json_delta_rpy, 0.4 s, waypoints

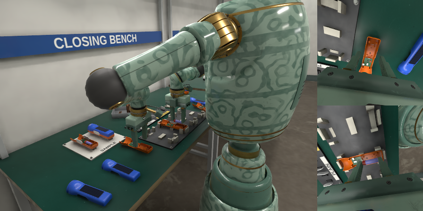R 295 47 67, -1 1 -100, -100 2 1, 45. L 354 262 46, 6 0 -100, -6 100 0, 54. Base. Camera -124 774 452, 55 -76 -35, -82 -57 -5

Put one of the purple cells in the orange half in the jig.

{"right": {"position": {"x": 1.3, "y": 0.6, "z": -11.2}, "rotation": {"roll": 0.0, "pitch": -0.3, "yaw": 0.0}, "grip": 0.34}, "left": {"position": {"x": -0.8, "y": -0.1, "z": -8.5}, "rotation": {"roll": 0.5, "pitch": -0.1, "yaw": 0.0}}, "base": {"forward": 0.1, "left": 0.1, "turn_left": 0.0}}
